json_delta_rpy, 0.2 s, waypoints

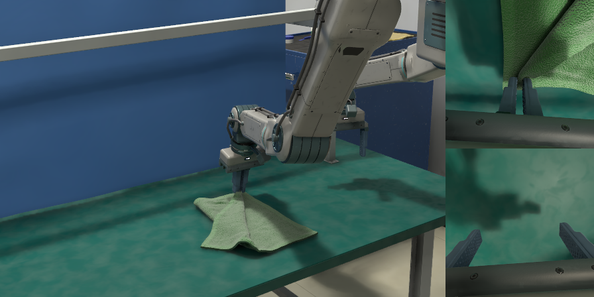R 691 64 90, 0 0 -100, 0 100 0, 110. L 684 351 27, 23 8 -97, -31 95 0, 8. Camera -845 648 671, 93 -16 -32, -18 -98 -4

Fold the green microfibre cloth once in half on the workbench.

{"right": {"rotation": {"roll": 0.1, "pitch": -0.1, "yaw": 0.0}}, "left": {"position": {"x": 1.9, "y": -5.4, "z": -0.9}, "rotation": {"roll": -0.1, "pitch": -0.1, "yaw": 0.0}, "grip": 0.20}}
